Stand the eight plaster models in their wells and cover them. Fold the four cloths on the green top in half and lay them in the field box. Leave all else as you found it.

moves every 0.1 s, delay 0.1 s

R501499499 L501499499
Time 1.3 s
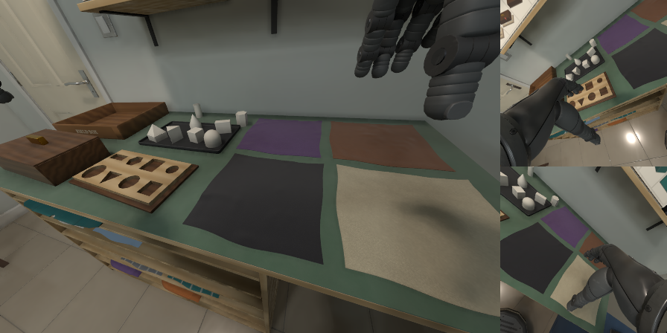C537 R527506287500600500521500598096t515488623i521606624m504606625r487607622l472604602e589493242 L422505287500600499479499402096t515512623i521394624m504394625r487393622l472396602e374506222 E513517

E510500
E535500
E568500
E599500
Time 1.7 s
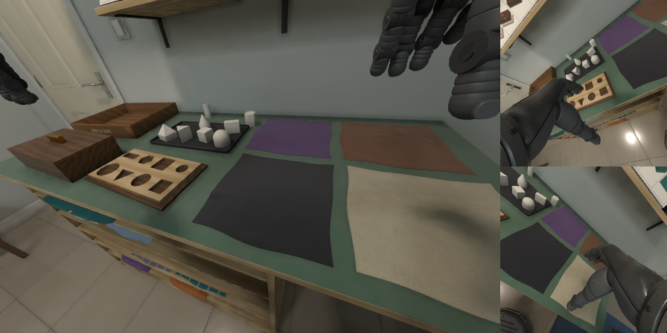C536 R533506284500600500532500595096t515488623i521606624m504606625r487607622l472604602e590494232 L430505296500600499468499405096t515512623i521394624m504394625r487393622l472396602e374507236 E520517

E617501
E617501
R500499498 E598500
E564500
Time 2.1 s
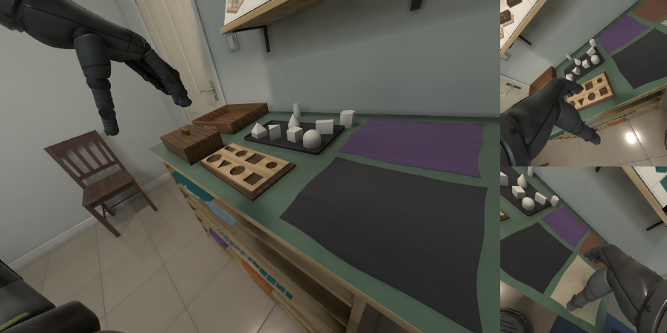C530 R556508262500600500571500570096t515488623i521606624m504606625r487607622l472604602e583496190 L468507320500600499429499430096t515512623i521394624m504394625r487393622l472396602e392509292 E548517

hold
hold
hold
hold
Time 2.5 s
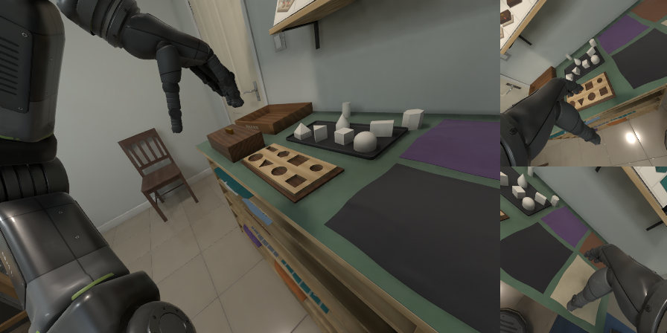C528 R559509255500600500579500561096t515488623i521606624m504606625r487607622l472604602e578496180 L479508323499600499421499439096t515512623i521394624m504394625r487393622l472396602e400509304 E554517

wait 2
L499498498
R498494497e501499503 L498494497e498496499
R497486496501500499500e501494505 L497486496501500499500e495487496
R496477496e499486504 L496477496e493477494
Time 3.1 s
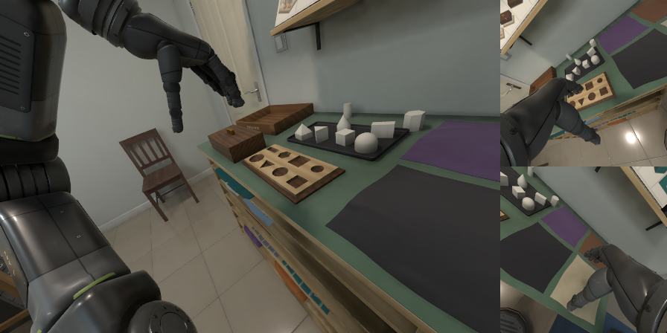C528 R560509255500600500579499561096t515488623i521606624m504606625r487607622l472604602e579498182 L480507323500600499421500439096t515512623i521394624m504394625r487393622l472396602e401510304 E554517

R497472496e497481504 L497472496e494470494
R499472498e496480503 L499471497e495468494
R501475499500500500500e496481501 L501475499e495470494
R502480500e497482499 L501480500e495474496
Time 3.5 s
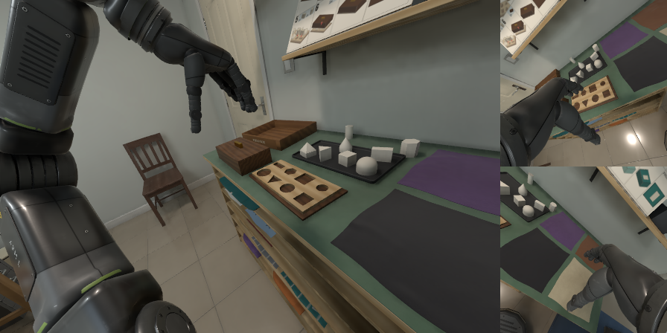C526 R567511260501600501580499560096t515488623i521606624m504606625r487607622l472604602e584503188 L488510329500600500420500440096t515512623i521394624m504394625r487393622l472396602e407510308 E554517

R501481500e497482499 L501481500e495475497
R501480500e496482499 L502479499e496474497
R501481499e497482499 L502480499e496474497
R502484500e498484499 L502483500e496475498
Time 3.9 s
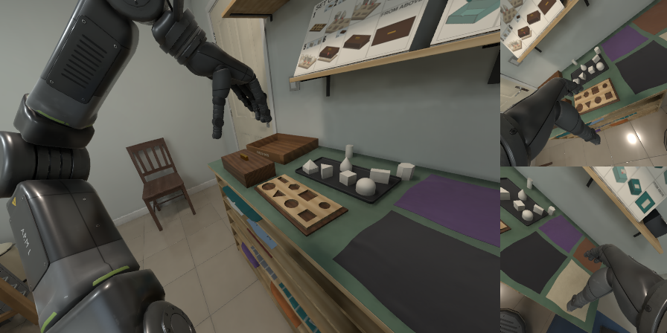C524 R574515265501600500580499559096t515488623i521606624m504606625r487607622l472604602e588507191 L496513334500600500420500440096t515512623i521394624m504394625r487393622l472396602e413511312 E554517

R503490500500500501500e500487499 L502489501e496480500
R503497501e501495500 L503496501500500501500e499489502
R503501500e501500502
hold
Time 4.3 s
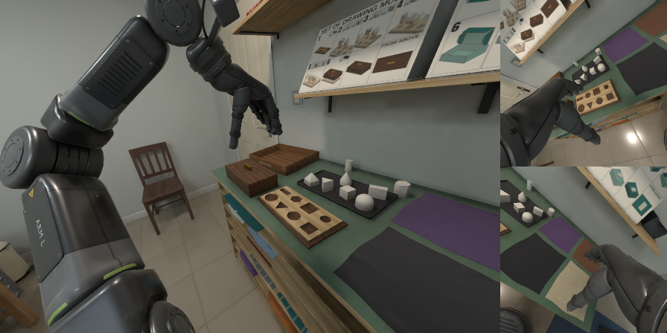C523 R579520268500600500581500559096t515488623i521606624m504606625r487607622l472604602e592512194 L500518337499600499420499441096t515512623i521394624m504394625r487393622l472396602e416512316 E554517

R500498499500500500500
hold
R499498498
Lr500502500
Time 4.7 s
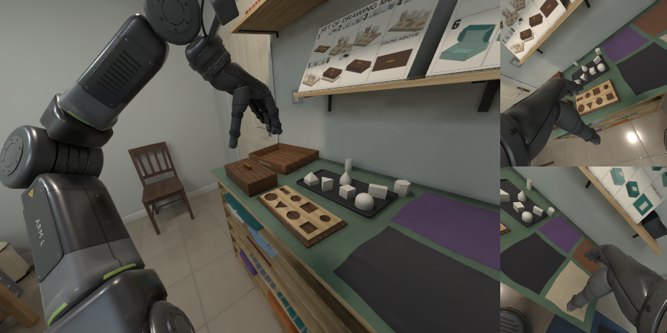C523 R578519268500600500581500559096t515488623i521606624m504606625r487607622l472604602e592511194 L500518337499600500420499441096t515512623i521394624m504394625r487393622l472396602e415512315 E554517

Li501500500m501500500r500520501l501508504
Li502500500m502500500r501552487l503537506
Lr502563458l507561486
Li502500500r502544447l507555457
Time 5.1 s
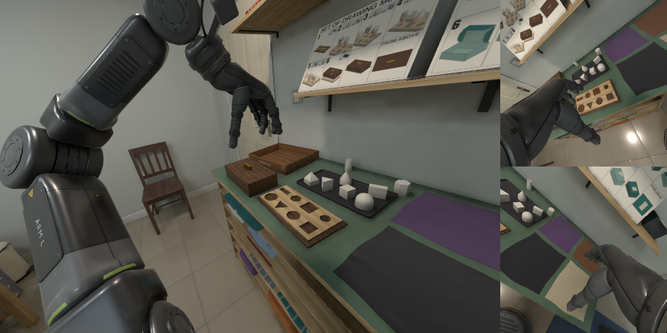C523 R578519268500600500581500559096t515488623i521606624m504606625r487607622l472604602e592511193 L500518337499600500420499441096t515512623i523395624m506394625r488444608l474433608e415512315 E554517

Lr502516459l505528452
Lr501502485l501504471
Ll500499493
Lr500500498l500500498
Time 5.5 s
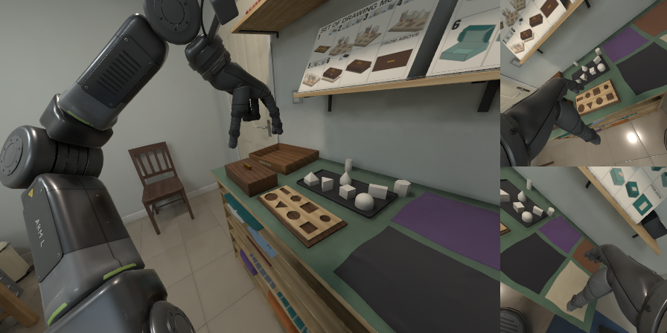C523 R578519267500600500581500559096t515488623i521606624m504606625r487607622l472604602e592511193 L500518337499600500420499441096t515512623i524395624m506394625r490461570l479461562e415512315 E554517

Lr500499497l500500498 B500504497
Lr500499497l500500498 B501512491
B502521484
B502528478
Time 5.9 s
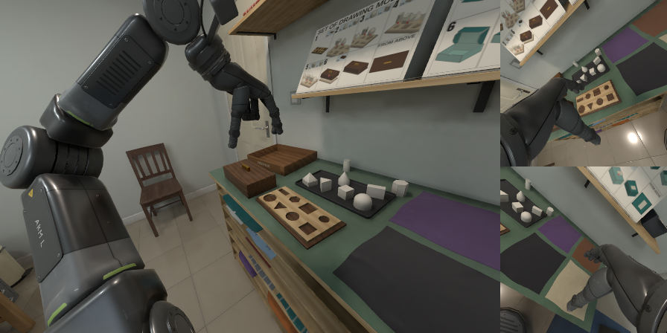C523 R578519268500600500581500559096t515488623i521606624m504606625r487607622l472604602e591511195 L500517337499600500420499441096t515512623i524395624m506394625r490460567l479461560e415512317 E554517

B502536473
B503543467
B504548463
B505553459
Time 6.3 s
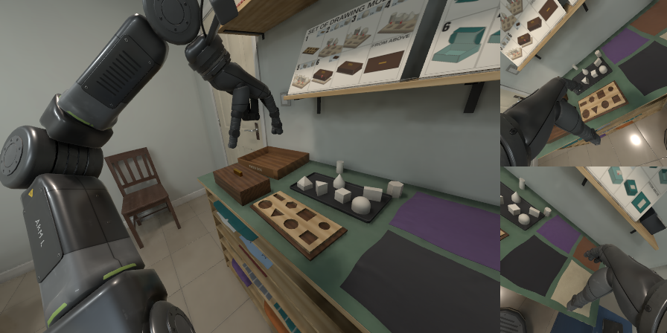C523 R578519268500600500581500559096t515488623i521606624m504606625r487607622l472604602e592511194 L500518337499600500420499441096t515512623i524395624m506394625r490460567l479461560e415512316 E554517

B506557456
B506561453
B506562452
B506562452
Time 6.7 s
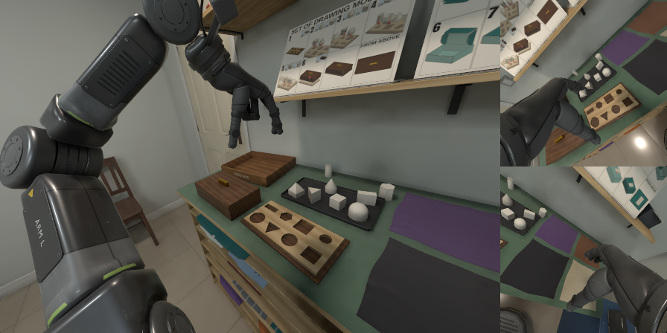C523 R578519268500600500581500559096t515488623i521606624m504606625r487607622l472604602e592511194 L500518337499600500420499441096t515512623i524395624m506394625r490460567l479461560e416512315 E554517

B506562452
B506560453
B506558455
B505553459
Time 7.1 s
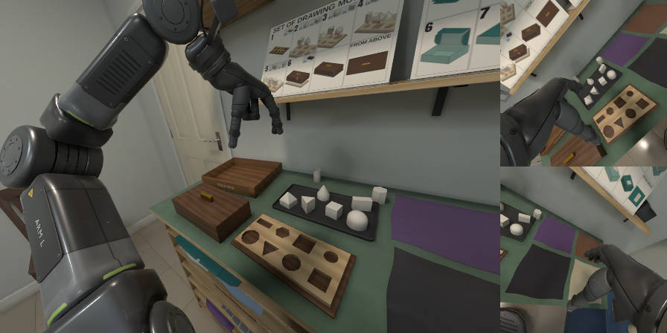C523 R578519267500600500581500559096t515488623i521606624m504606625r487607622l472604602e592511193 L500518337499600500420499441096t515512623i524395624m506394625r490460567l479461560e416512315 E554517

B504548463
L502498497500500500500 B503542467
B503536472
B502528478
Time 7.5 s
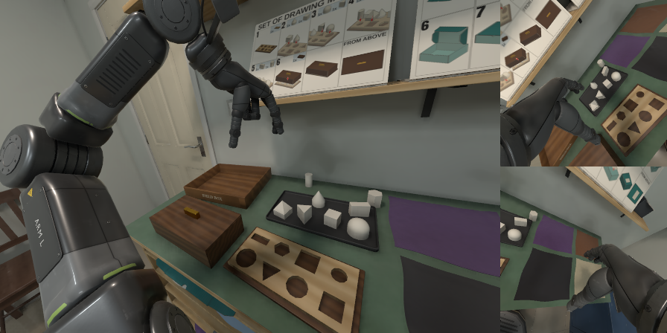C523 R579519267500600500581500559096t515488623i521606624m504606625r487607622l472604602e593511192 L501518337499600499420499441096t515512623i524395624m506394625r490460567l479461560e416511314 E554517

B501521484
B501513490
hold
hold
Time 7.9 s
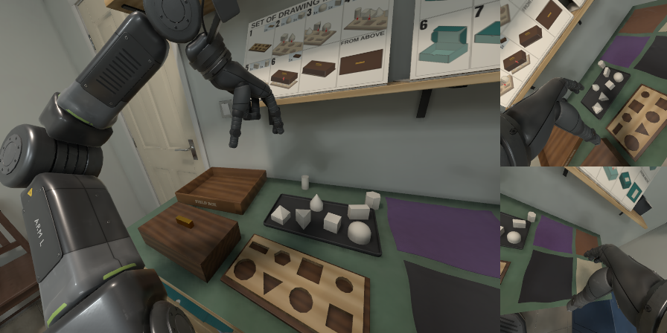C523 R579519267500600500581500559096t515488623i521606624m504606625r487607622l472604602e593511192 L501518337499600499420499441096t515512623i524395624m506394625r490460567l479461560e416511314 E554517

hold
hold
hold
hold
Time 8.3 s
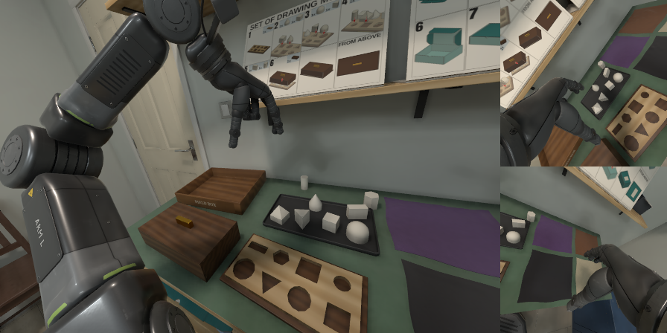C523 R578519268500600500581500559096t515488623i521606624m504606625r487607622l472604602e592511194 L500518337499600499420499441096t515512623i524395624m506394625r490460567l479461560e415512316 E554517

hold
hold
hold
L500499499 E490500
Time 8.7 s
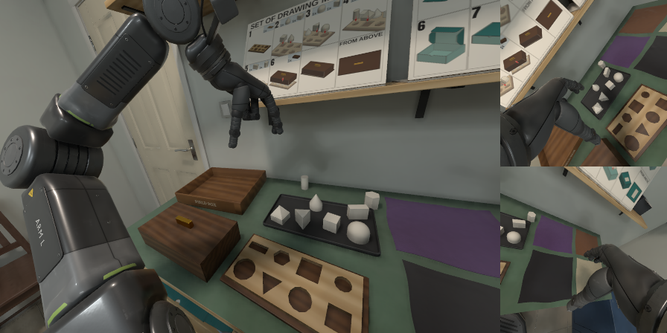C523 R578519267500600500581500559096t515488623i521606624m504606625r487607622l472604602e592511193 L500518337499600499420499441096t515512623i524395624m506394625r490460567l479461560e415512315 E554517

E466500
E440500
E425500
R500499499 E433500
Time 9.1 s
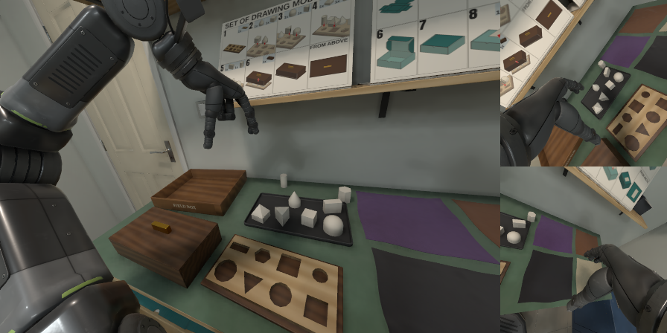C524 R569519282500600500567500574096t515488623i521606624m504606625r487607622l472604602e597511212 L478517335499600499433499426096t515512623i524395624m506394625r490460567l479461560e400511297 E543517

hold
hold
hold
hold
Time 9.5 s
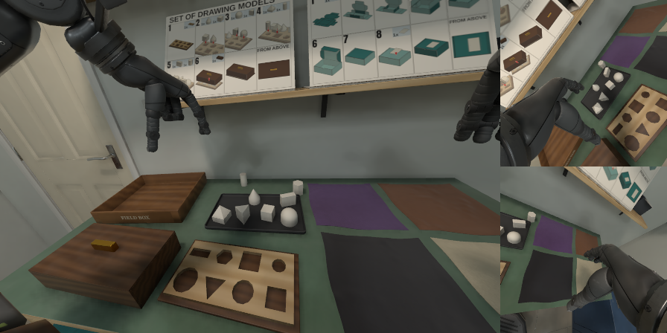C525 R560518292500600500556500583096t515488623i521606624m504606625r487607622l472604602e598510227 L463517331500600499444499417096t515512623i524395624m506394625r490460567l479461560e391511282 E535517

hold
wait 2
L502505502501498500500t500496501i500507501m500504500
L503512505501497499500t500490501i500513501m500510500
L503517508501496499500t500489501i500514501m500512500
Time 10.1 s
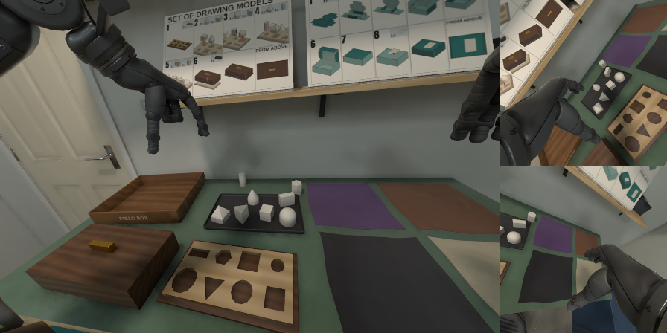C525 R560518292500600500556500583096t515488623i521606624m504606625r487607622l472604602e598510227 L463520332500600500446500416093t515508624i524402626m506398625r490460567l479461560e390512282 E534517

L503519510502495499500t500488500i500511500m500512500
L504521512502494499500t500488500i500511500m500512500
L504522513502494499500t500487500i500511500m500512500
L504524515502494499500t500487500i500510500m500512500
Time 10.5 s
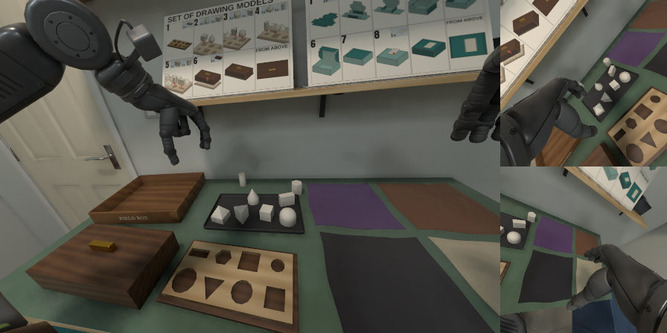C525 R560518292500600500556500583096t515488623i521606624m504606625r487607622l472604602e598510227 L464529338501600502454503411063t515493624i524417626m506414625r490460567l479461560e388515284 E534517

L505525517502493499500t500495500i500505500m501505500
L505526519502493499500t500497500i500503500m501505500
L505527520503493499500t500501500m500501500
L505528521503493499500t500494499i500504499m500504499r500500498l500500499
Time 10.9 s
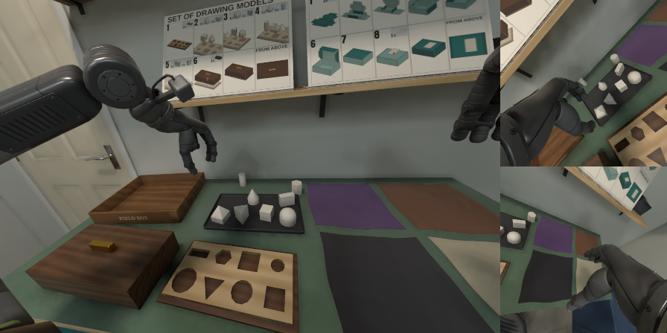C525 R560518292500600500556500583096t515488623i521606624m504606625r487607622l472604602e598510227 L466541347502600506463506407050t515486624i524422626m507421625r490460567l479461560e388518288 E534517

L506527523503493499500t500499500i500501500m500502500r500500499l500500499
L506526525502493499500t500496500i500502500m500503500
L506525525502493500500t500500501i500498500m500500501r500500501l500500501
L506524527503493500500
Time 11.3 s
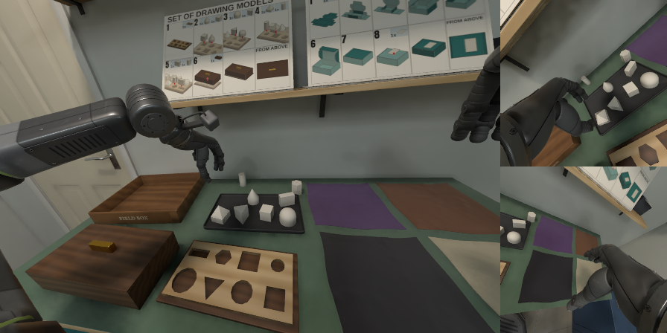C525 R560518292500600500556500583096t515488623i521606624m504606625r487607622l472604602e598510227 L468553358502600509473509404044t515483624i524424625m506423625r490460566l479461559e391518292 E534517

L506522527503494499500m500499500
L506521528502494499500
L506520529502494499500
L506519530502495500500
